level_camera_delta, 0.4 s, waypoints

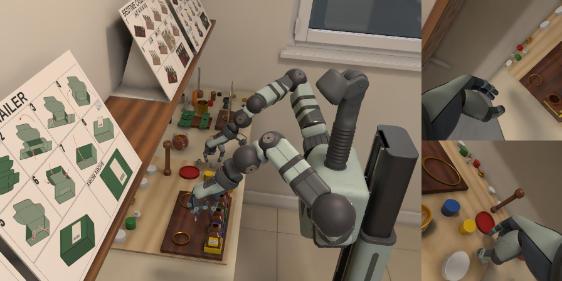R 61 906 1404, -1 100 1, -100 -1 -4, 20, tips 13 17 104, 13 63 105, 5 36 62, -9 34 55. L 25 746 907, 1 100 0, 100 -1 -5, 22, tips 13 -22 104, 20 -57 105, 5 -56 106, -9 -34 55. Base. Camera 977, 3 51 86, 100 -6 0

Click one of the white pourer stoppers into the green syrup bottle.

R499513541499519498499t500500500i500500500m500500500r500500499 L500500500500500500499t500500500i500499500m500500500r500500499 B500500500
